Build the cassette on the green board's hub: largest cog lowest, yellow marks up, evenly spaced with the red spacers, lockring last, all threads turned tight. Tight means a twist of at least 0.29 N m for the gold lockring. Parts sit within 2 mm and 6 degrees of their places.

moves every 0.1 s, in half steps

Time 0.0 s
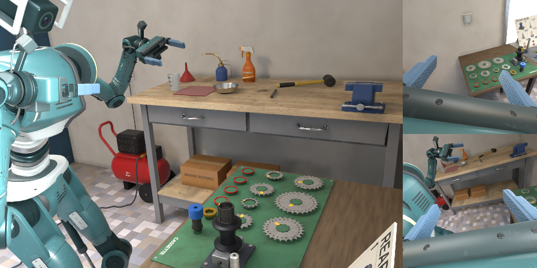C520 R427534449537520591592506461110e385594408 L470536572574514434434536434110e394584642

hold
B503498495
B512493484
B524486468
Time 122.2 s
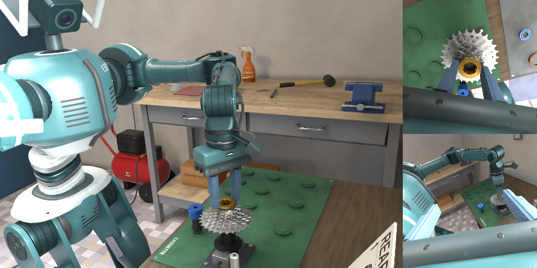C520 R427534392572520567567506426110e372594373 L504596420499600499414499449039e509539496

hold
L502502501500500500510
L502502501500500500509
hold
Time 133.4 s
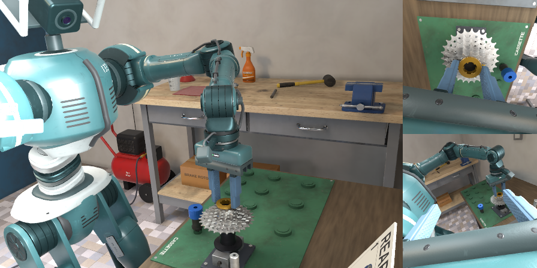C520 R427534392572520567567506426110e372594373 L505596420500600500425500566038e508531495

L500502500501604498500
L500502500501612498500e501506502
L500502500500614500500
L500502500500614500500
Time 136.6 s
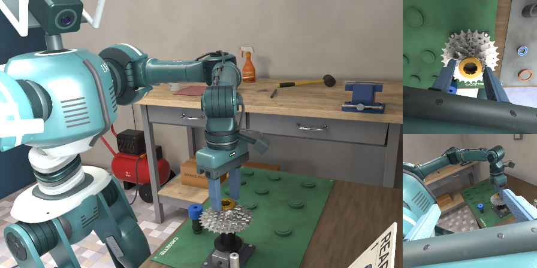C520 R427534392572520567567506426110e372594373 L505596421499600500432499426048e509538496

L500500500500388500500e499490498
L500500500499386502500
L500498500499386502500
L500500500499386502500
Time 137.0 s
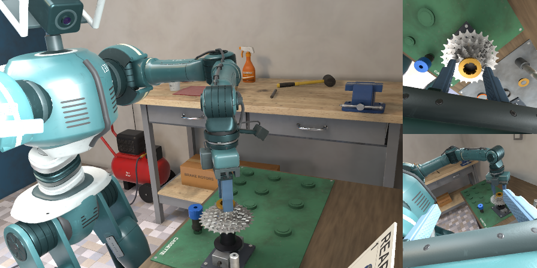C520 R427534392572520567567506426110e372594372 L505596421500600499521499402048e509537496

L500500500500386500500e499492498
L500500500502386501500
L498500499499388502500
L500500500499386502500e500496500
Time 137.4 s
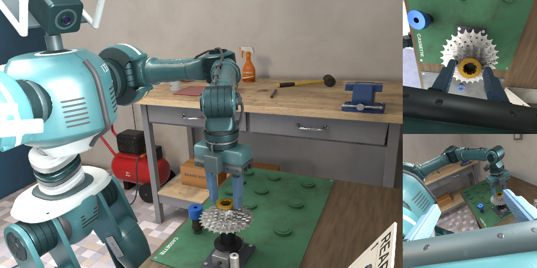C520 R427534392572520567567506426110e372594373 L504596421500600500588500452048e508537496

L500500500499386502500
L500500500499386502500e499490498
L500502500499386502500
L501498498500388500500
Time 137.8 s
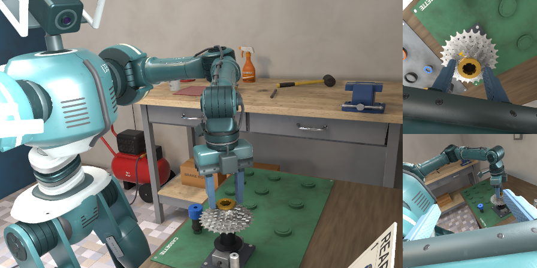C520 R427534392572520567567506426110e372594373 L505596421500600500597500525048e508535496

L500498500499388502500
L500500500499386502500e499490502
L500502500499386502500
L500500500500386500500
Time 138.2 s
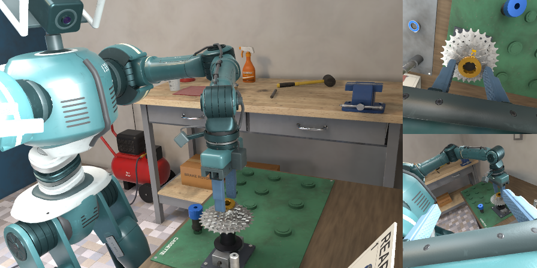C520 R427534392572520567567506426110e372594373 L505596420500600499544501590048e508534495

L500500500499386502500e499492498
L500500500499388502500
L500500500499386502500
L498500499499390502500e498490499
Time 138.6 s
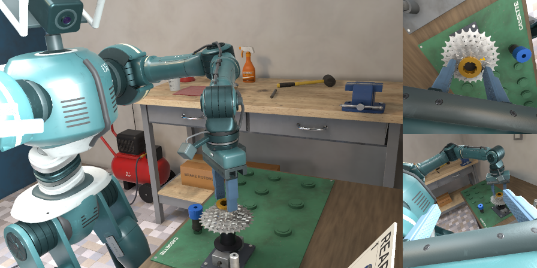C520 R427534392572520567567506426110e372594373 L505596420500600500461500592048e508533495

L500500500500406500500
L500498500500428500500
L500500500500458500500
hold
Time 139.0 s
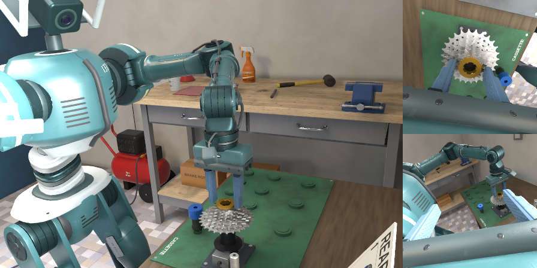C520 R427534392572520567567506426110e372594373 L505596420500600500413500549048e508531495

hold
hold
hold
L500500500500500500460
L500500500501500502460
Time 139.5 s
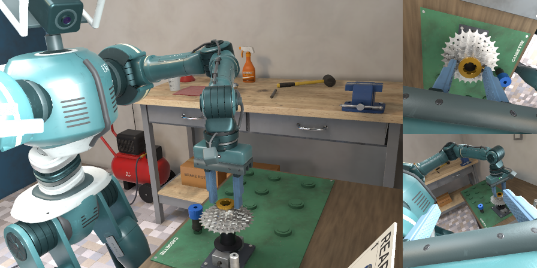C520 R427534392572520567567506426110e372594373 L505596420500600500412500548042e508531495

L500500500501500502460
L500502500500500500490
L500502500500504500490
L500502500500528500490
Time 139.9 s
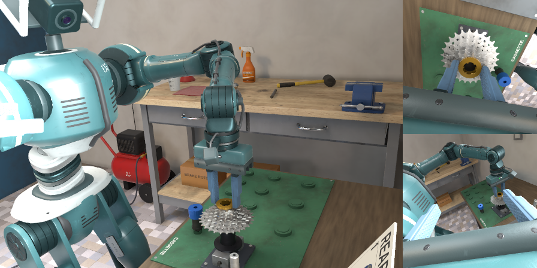C520 R427534392572520567567506426110e372594373 L505596420499600500413499549039e507532495

L500502500500558500500
L500502500501586498500e500502500
L500502500499604498500
L500502500498612499500
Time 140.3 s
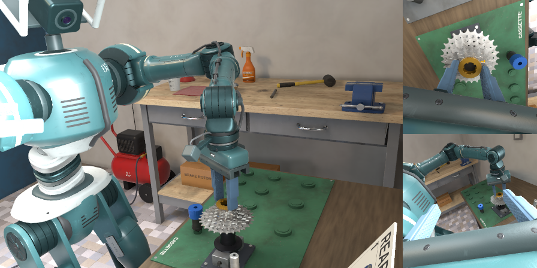C520 R427534392572520567567506426110e372594373 L505596420500600501447499585039e508533495

L500502500500614500500e501506502
L500502500500614500500
L500502500498614499500
L500502500498614499500e502506501
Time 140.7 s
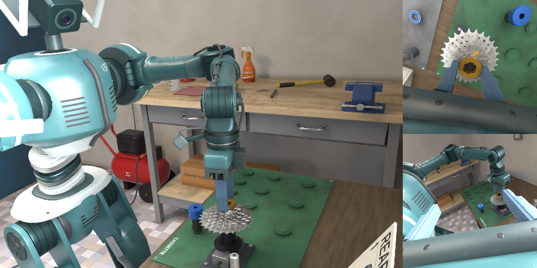C520 R427534392572520567567506426110e372594373 L505596420500600500539500592039e508535495

L500502500500614500500
L500502500500614500500
L500502500500614500500e501502504
L500502500500614500500
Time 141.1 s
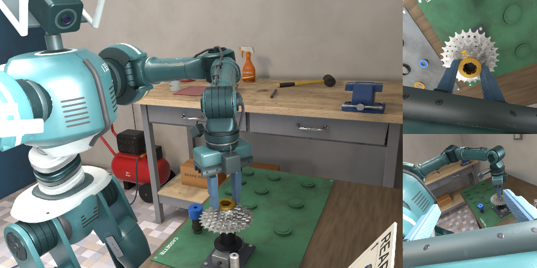C520 R427534392572520567567506426110e372594373 L505596420499600500595501530039e508535495

L500502500501614498500
L500502500499614498500
L500502500498614499500e501500502
L500502500501614498500
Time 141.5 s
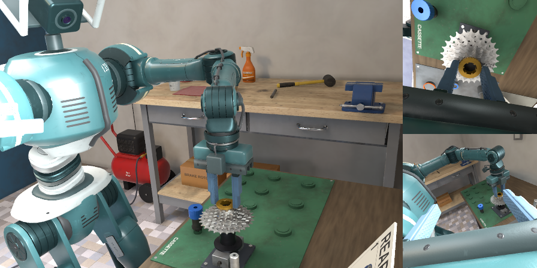C520 R427534392572520567567506426110e372594373 L504596420499600500590501457039e508537495

L500502500501614498500
L500502500499614498500
L500502500498614499500e501502502
L500500500498614499500
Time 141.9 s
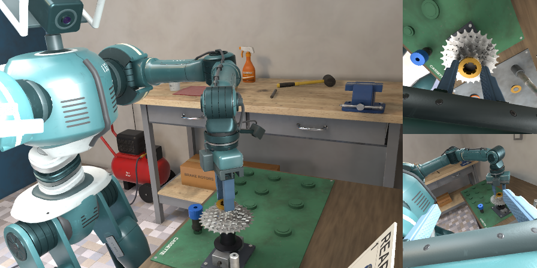C520 R427534392572520567567506426110e372594373 L504596420499600500526500403039e508537495

L500502500499614498500
L500500500499614498500
L500500500500610500500e501502504
L500500500500594500500
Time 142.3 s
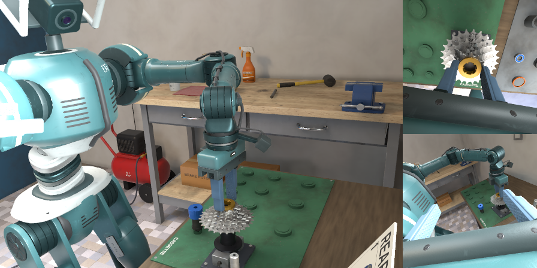C520 R427534392572520567567506426110e372594373 L504597420500600500444500417039e508539495

L500500500500572500500
L500500500500542500500
hold
L500500500500502500500
